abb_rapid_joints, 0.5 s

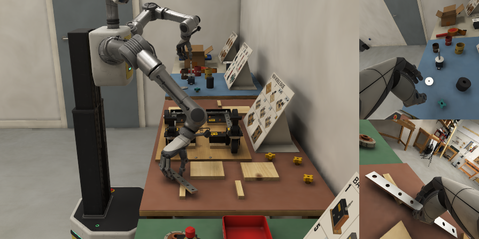R joints 74 86 -124 69 -82 72 -31, 388 -721 841, 3 -7 -100, -89 -46 0, 20, tips 15 32 134, 25 68 135, 7 68 135, -12 68 132. L joints 93 98 -94 118 -95 104 -11, 431 481 1074, 28 4 -96, 62 -77 14, 36, tips 14 -24 134, 25 -77 135, 6 -77 135, -11 -77 131. Torso joints 736. Base. Camera 450 -2018 1508, -3 94 -33, 100 3 -2
T_ROB_R: MoveAbsJ [74.2,86.0,-124.5,69.0,-82.0,72.5,-31.3], vmax, fine, tool0;
T_ROB_R: g_MoveTo 19.8;
T_ROB_R: Set_thumb [15.5,31.7,133.7];
T_ROB_R: Set_index [24.9,67.6,135.0];
T_ROB_R: Set_middle [6.7,67.7,135.3];
T_ROB_R: Set_ring [-11.7,67.6,131.5];
T_ROB_L: MoveAbsJ [93.0,98.5,-93.6,117.8,-95.3,103.9,-11.1], vmax, fine, tool0;
T_ROB_L: g_MoveTo 36.3;
T_ROB_L: Set_thumb [14.3,-24.3,133.9];
T_ROB_L: Set_index [25.3,-76.6,135.1];
T_ROB_L: Set_middle [6.3,-76.9,134.9];
T_ROB_L: Set_ring [-11.0,-77.2,131.0];
Set_torso [735.8];
Set_base [0.0,0.0,0.0];

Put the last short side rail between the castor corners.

T_ROB_R: MoveAbsJ [77.5,88.7,-123.9,71.0,-83.4,76.0,-31.5], vmax, fine, tool0;
T_ROB_R: g_MoveTo 4.9;
T_ROB_R: Set_thumb [17.5,55.8,125.8];
T_ROB_R: Set_index [23.4,53.7,130.3];
T_ROB_R: Set_middle [6.5,59.9,132.9];
T_ROB_R: Set_ring [-11.4,63.7,130.4];
T_ROB_L: g_MoveTo 36.2;
T_ROB_L: Set_thumb [13.8,-23.7,134.0];
T_ROB_L: Set_middle [6.3,-76.1,134.9];
T_ROB_L: Set_ring [-11.0,-77.0,131.2];
Set_base [0.0,0.1,0.0];
